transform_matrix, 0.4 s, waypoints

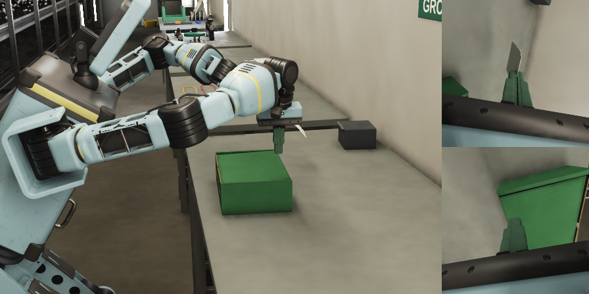R 634 -169 167, 1 13 -99, -100 5 0, 0. L 706 148 191, 80 -8 -59, 59 -10 80, 0. Base. Camera 326 -1678 635, 10 95 -29, 99 -11 -3
right matrix: -0.052 -0.999 0.008 0.634 -0.990 0.053 0.133 -0.169 -0.133 -0.001 -0.991 0.167; gripper: 0.000
left matrix: 0.125 0.587 0.800 0.706 0.992 -0.097 -0.083 0.148 0.029 0.804 -0.594 0.191; gripper: 0.000
base: 0.000 0.000 0.000

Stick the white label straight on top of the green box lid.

right matrix: -0.052 -0.999 0.008 0.635 -0.990 0.053 0.133 -0.170 -0.134 -0.001 -0.991 0.168
left matrix: 0.091 0.597 0.797 0.630 0.996 -0.061 -0.067 0.030 0.009 0.800 -0.600 0.202
